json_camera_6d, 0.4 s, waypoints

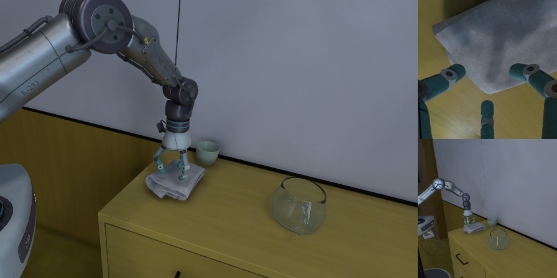R -96 87 668, -12 90 42, 98 4 20, 52, tips 0 -32 123, 28 16 123, -28 16 123. Camera 1180, 13 -90 -41
{"arm": {"position": [-0.096, 0.087, 0.668], "rotation": [-0.161, -0.431, 0.888, 0.980, 0.040, 0.197], "gripper": 0.052, "thumb": [0.000, -0.032, 0.123], "index": [0.028, 0.016, 0.123], "middle": [-0.028, 0.016, 0.123]}}

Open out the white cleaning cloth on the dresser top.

{"arm": {"position": [-0.102, 0.121, 0.683], "rotation": [-0.162, -0.430, 0.888, 0.980, 0.038, 0.197], "gripper": 0.052, "thumb": [0.000, -0.033, 0.123], "index": [0.028, 0.017, 0.123], "middle": [-0.028, 0.016, 0.123]}}
